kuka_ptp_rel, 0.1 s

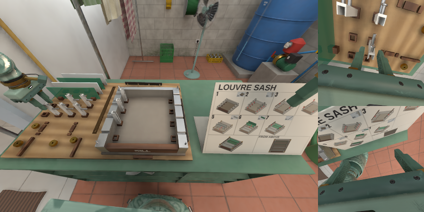R joints 158 73 -118 117 164 -134 93, 401 -363 1058, -1 -1 -100, -1 -100 1, 110. L joints 102 80 -92 79 122 -104 -53, 477 577 862, 0 1 -100, -100 -8 -1, 32. Torso joints 217. Base. Head 5 50. Camera 197 7 1246, 64 6 -77, 9 -100 0

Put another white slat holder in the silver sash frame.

L: PTP_REL {A1 -0.17, A2 0.12, A3 -0.04, A4 0.10, A5 -0.13, A6 0.30, A7 -0.15}
